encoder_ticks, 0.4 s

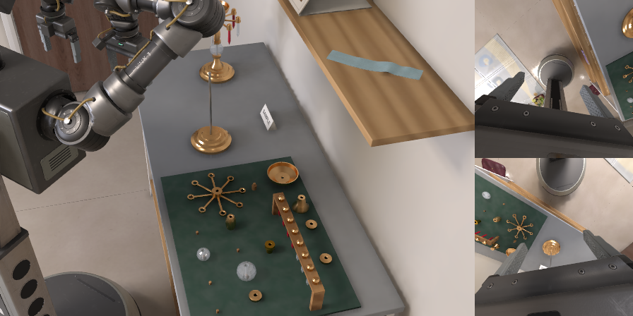R joints 131 29 -87 134 -80 42 -160, 348 -169 403, 0 0 -100, 0 100 0, 110. L joints 135 20 -102 130 -64 34 -157, 368 118 364, 0 0 -100, 0 -100 0, 110. Torso joints 763. Base. Camera -637 -1107 1312, 63 38 -68, 53 -85 1
3544,2381,1064,3568,1142,2527,222,110,3581,2276,887,3524,1314,2439,263,110,763,0,0,2048

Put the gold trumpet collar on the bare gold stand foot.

3542,2376,1061,3561,1140,2525,218,110,3580,2279,884,3522,1313,2439,258,110,763,-10,0,2015
